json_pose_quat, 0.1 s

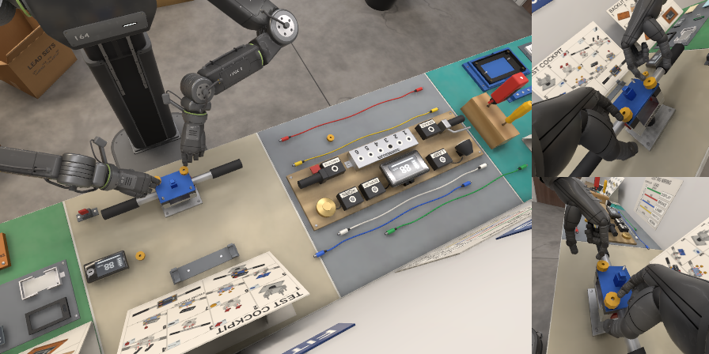R 444 -54 138, -27 22 -94, 63 77 0, 23, tips 12 14 104, 13 64 105, 5 37 62, -8 34 55, -18 33 50. L 416 67 138, 2 -18 -98, -91 41 -9, 23, tips 13 -14 105, 13 -63 105, 5 -37 62, -8 -34 55, -18 -33 50. Base. Camera 869 12 1015, -32 25 -92, 43 90 9
{"right": {"position": [0.444, -0.054, 0.138], "rotation": [0.168, -0.331, -0.927, -0.060], "gripper": 0.023, "thumb": [0.012, 0.014, 0.104], "index": [0.013, 0.064, 0.105], "middle": [0.005, 0.037, 0.062], "ring": [-0.008, 0.034, 0.055], "little": [-0.018, 0.033, 0.050]}, "left": {"position": [0.416, 0.067, 0.138], "rotation": [0.040, 0.538, -0.838, 0.080], "gripper": 0.023, "thumb": [0.013, -0.014, 0.105], "index": [0.013, -0.063, 0.105], "middle": [0.005, -0.037, 0.062], "ring": [-0.008, -0.034, 0.055], "little": [-0.018, -0.033, 0.050]}, "base": [0.000, 0.000, 0.000]}

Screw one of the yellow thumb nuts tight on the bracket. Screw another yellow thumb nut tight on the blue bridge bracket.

{"right": {"position": [0.447, -0.042, 0.138], "rotation": [0.251, -0.344, -0.900, -0.096], "thumb": [0.012, 0.015, 0.104], "index": [0.013, 0.064, 0.106], "ring": [-0.008, 0.033, 0.055]}, "left": {"position": [0.421, 0.064, 0.138], "rotation": [0.056, 0.614, -0.778, 0.122], "thumb": [0.013, -0.015, 0.105], "index": [0.012, -0.064, 0.105]}}
